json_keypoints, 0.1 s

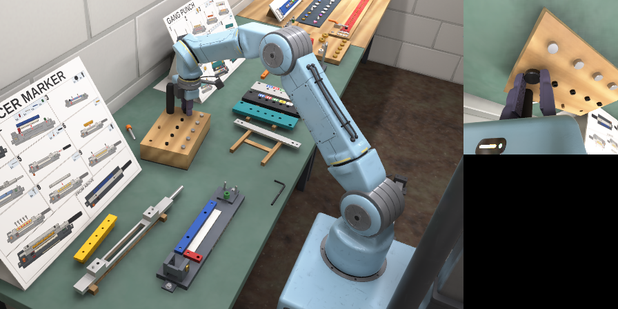R 644 -189 933, 0 0 -100, -82 57 0, 22. Base. Camera 85 862 1717, 28 -73 -62, -90 -42 9
{"arm": {"points": [644.9, -189.4, 1053.1, 661.8, -201.4, 933.0, 627.2, -177.1, 933.2]}, "base": [0.0, 0.0, 0.000]}

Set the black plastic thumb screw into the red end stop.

{"arm": {"points": [644.8, -189.4, 1065.1, 652.6, -195.0, 945.0, 636.3, -183.5, 945.1]}, "base": [0.0, -0.2, 0.000]}
